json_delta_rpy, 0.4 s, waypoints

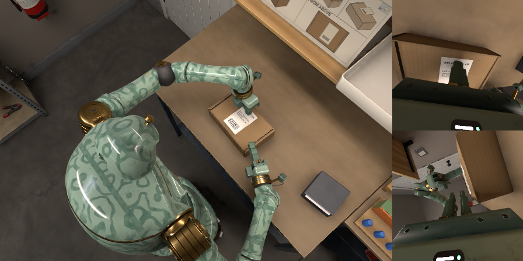R 441 -117 114, 48 87 -6, -13 1 -99, 12. L 537 2 89, -1 -26 -97, -6 -96 26, 0. Base. Camera 161 -331 1225, 14 34 -93, 76 -64 -12

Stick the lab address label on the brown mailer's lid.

{"right": {"position": {"x": 16.7, "y": -78.5, "z": 19.1}, "rotation": {"roll": 2.6, "pitch": 0.3, "yaw": 13.6}}, "left": {"position": {"x": -4.8, "y": 0.1, "z": 12.8}, "rotation": {"roll": 0.0, "pitch": 0.1, "yaw": 0.0}}}
